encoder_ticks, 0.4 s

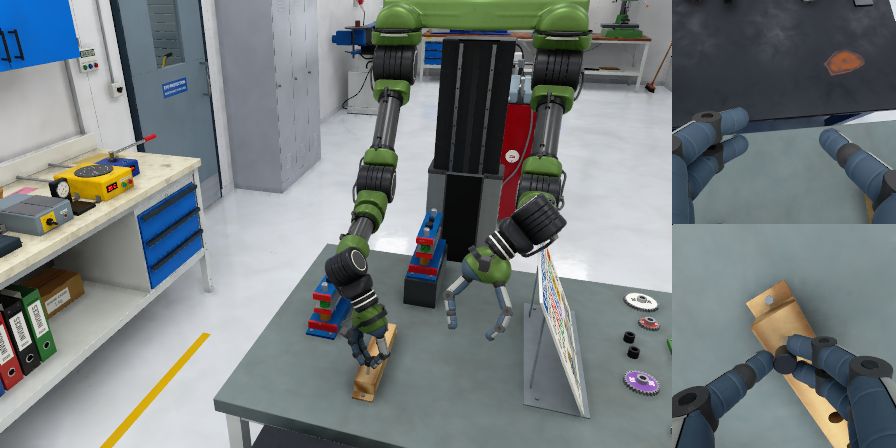R joints -3 36 48 38 -68 108, 702 -129 947, 0 0 -100, -42 -91 0, 11, tips 0 -16 145, 12 11 147, -12 13 147. L joints -3 41 69 44 -83 76, 807 96 1167, 57 -10 -82, -17 -99 0, 54, tips 0 36 146, 12 -35 146, -12 -35 146. Torso joints 783. Base. Camera 1632 106 1760, -85 -29 -43, -31 95 -1
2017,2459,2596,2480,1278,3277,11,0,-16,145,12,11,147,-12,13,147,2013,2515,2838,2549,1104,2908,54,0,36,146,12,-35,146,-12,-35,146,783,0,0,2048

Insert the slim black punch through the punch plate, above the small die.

2018,2450,2644,2471,1247,3302,0,0,-2,139,12,3,143,-12,3,143,2013,2514,2840,2549,1104,2908,55,0,36,146,12,-35,146,-12,-35,146,783,0,0,2048
